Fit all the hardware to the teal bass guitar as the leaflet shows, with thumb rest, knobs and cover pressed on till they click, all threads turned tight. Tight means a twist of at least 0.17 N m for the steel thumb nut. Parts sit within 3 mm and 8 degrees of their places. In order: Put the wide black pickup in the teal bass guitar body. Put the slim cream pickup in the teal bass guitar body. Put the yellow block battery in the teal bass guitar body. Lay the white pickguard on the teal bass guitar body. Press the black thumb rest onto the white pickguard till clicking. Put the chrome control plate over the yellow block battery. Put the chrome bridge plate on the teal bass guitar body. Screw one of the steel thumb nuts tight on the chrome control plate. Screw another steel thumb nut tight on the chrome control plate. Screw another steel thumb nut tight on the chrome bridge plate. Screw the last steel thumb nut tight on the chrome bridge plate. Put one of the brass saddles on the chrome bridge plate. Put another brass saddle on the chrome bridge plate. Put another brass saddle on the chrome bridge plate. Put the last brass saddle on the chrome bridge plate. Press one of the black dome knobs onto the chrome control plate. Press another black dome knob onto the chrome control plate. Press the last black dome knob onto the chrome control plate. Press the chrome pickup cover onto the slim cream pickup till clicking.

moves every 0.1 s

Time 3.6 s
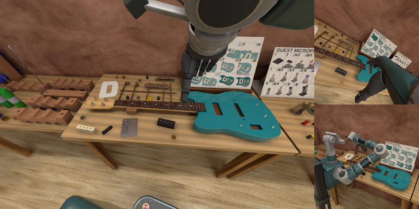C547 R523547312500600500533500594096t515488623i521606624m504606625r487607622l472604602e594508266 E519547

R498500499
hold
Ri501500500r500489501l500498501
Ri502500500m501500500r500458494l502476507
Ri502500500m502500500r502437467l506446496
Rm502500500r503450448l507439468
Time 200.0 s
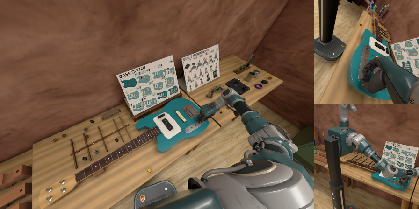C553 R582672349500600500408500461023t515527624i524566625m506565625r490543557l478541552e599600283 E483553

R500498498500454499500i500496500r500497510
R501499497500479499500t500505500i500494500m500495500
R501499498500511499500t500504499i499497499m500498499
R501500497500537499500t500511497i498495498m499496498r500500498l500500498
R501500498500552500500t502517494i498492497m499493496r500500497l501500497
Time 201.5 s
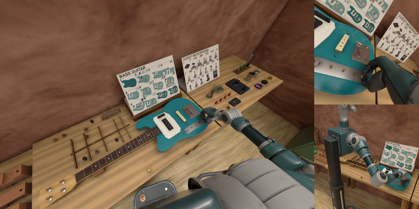C553 R581672349500600499470501595016t514532624i524563625m505561625r490541557l478541552e610599251 E483553

R498498500500542500500
R499498500500547499500
R499499500500553499500r499501499
R499499500500557499500
R500499501499559499500
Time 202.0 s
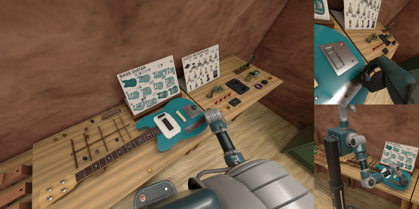C553 R583672349500600500566500575016t515531624i524563625m505561624r490542556l478542551e583626246 E483553

R500499501499559499500
R500499501499559499500e445514545
R500499500499559499500m501495498r500501500
R500499500499558499500t503516495i499493498m501496498
R500498500499552500500t502507498i500497499m500498499
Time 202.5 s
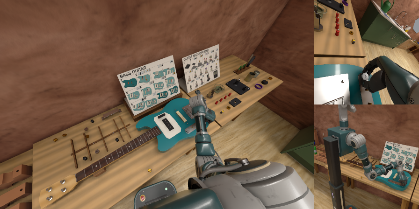C553 R584672349500600501598500478016t513530624i524562625m506561624r490543556l478542551e554633268 E483553

R500498500499544500500t501500500i500501500m499500500r500499500
R500501500499529500500t501499500i500502500m499501500
R499503499t502499500i500503500m500502500
R499503498499502500500t501499500i500503500m500502500
R499502499t501498500i500503500m500503500
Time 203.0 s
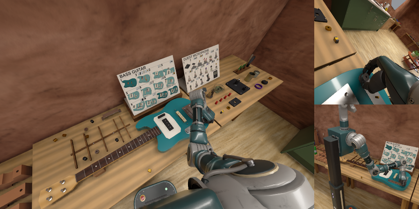C553 R584673349500600500584500446022t513527624i524564625m505563624r490542556l478542551e546630280 E483553

Ri500501500m500502500
Rt501499500
Rt502499500
R499500499500488500500e509504490
R499497499500473500500
R499497498500458500500t501499500
